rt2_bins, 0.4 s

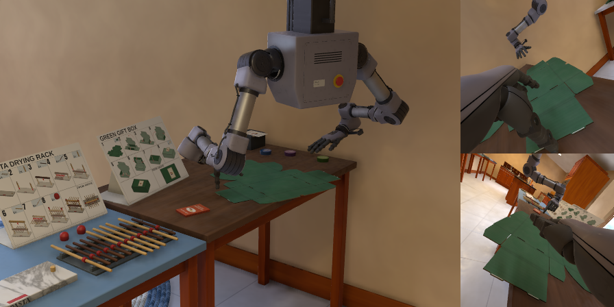R 290 -342 878, -12 34 -93, -3 94 34, 30, tips 65 97 79, 30 139 102, 5 144 111, -20 141 101, -44 120 88. L 275 188 878, -9 -34 -94, -3 94 -34, 70, tips 15 12 123, 25 -101 126, 5 -43 74, -11 -40 66, -27 -37 60. Base. Camera -1818 1454 1707, 82 -50 -28, -52 -85 0

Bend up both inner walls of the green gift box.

0 128 128 128 128 128 128 71 83 61 152 126 108 139 128 73 94 133 65 94 140 67 105 128 128 128 128 128 128 70 128 128 128 128 128 128 128 128 128 128 128 128 128 128 128 128 128 128
